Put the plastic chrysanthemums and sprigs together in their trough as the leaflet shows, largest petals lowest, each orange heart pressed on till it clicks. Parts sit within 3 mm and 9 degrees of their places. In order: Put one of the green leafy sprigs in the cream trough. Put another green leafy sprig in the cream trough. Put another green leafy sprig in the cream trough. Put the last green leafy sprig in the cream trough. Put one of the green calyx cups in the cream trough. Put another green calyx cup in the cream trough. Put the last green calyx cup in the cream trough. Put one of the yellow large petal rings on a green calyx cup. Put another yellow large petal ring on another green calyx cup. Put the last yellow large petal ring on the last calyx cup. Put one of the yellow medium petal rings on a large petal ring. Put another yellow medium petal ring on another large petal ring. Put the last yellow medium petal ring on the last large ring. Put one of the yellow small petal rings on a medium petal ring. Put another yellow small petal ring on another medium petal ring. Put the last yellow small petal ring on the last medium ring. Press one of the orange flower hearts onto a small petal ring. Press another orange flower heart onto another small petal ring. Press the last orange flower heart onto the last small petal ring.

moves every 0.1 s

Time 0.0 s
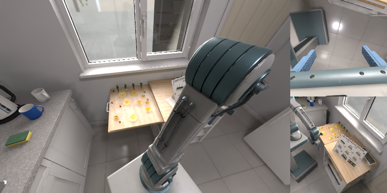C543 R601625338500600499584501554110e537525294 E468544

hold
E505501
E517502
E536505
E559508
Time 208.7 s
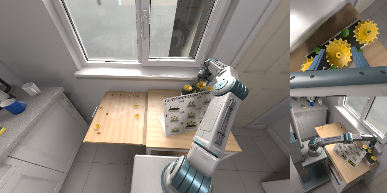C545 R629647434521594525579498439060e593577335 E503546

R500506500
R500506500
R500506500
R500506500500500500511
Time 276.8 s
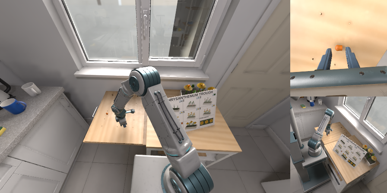C545 R460693358503600502537500407033e502561331 E503546

R500498501499478500500
R500498501499477500500e512503509
R500499501499477501500
R500499501499478501500
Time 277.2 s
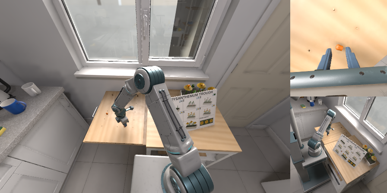C545 R460692359502600501566500425033e507562334 E503546

R500499501499478501500
R499499501499478501500
R500499501498478502500
R500499501497478502500
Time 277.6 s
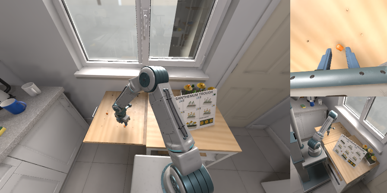C545 R460691359499600499586500449033e511563338 E503546

R500499501496478502500
R499499500496478502500
R500500500494479502500e518514516
R500499500493479501500
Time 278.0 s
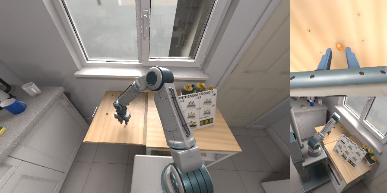C545 R460691360498600491598500479033e518568343 E503546

R500500500491480501500
R500500498489481501500
R500500498486482500500
R501499499484484500500
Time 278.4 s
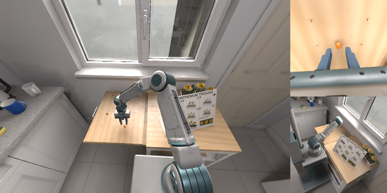C545 R460691359502597474600500506033e523577350 E503546

R500499498482487499500e505536516
R501499498481490498500
R501500498480493497500
R501500497480495496500
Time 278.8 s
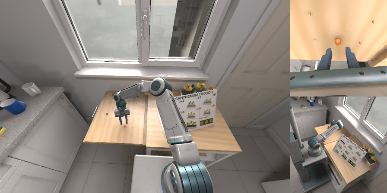C545 R460691358510586449598500519033e524591355 E503546

R500500497481497496500
R500500498484499497500
R500500499489500498500
R500500499493500498500
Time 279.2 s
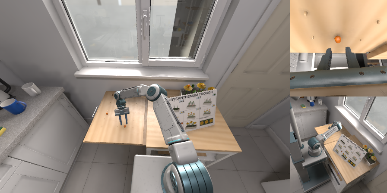C545 R460690358514573433598501521033e519604357 E503546

R500500499
hold
R501500500500500500500
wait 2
R500501501
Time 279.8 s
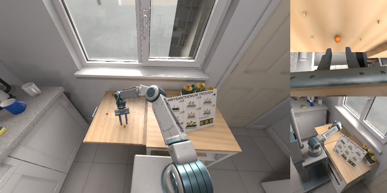C545 R461691358515572432598500521033e518605357 E503546

R499502501
R499504501500499500500
R499506501
R500508501
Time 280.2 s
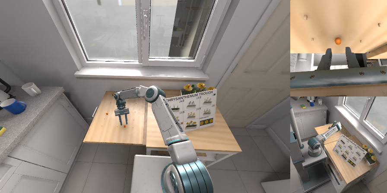C545 R460692358515572432598500522033e517607357 E503546

R500510500
R500512500
R500512500
R500509500
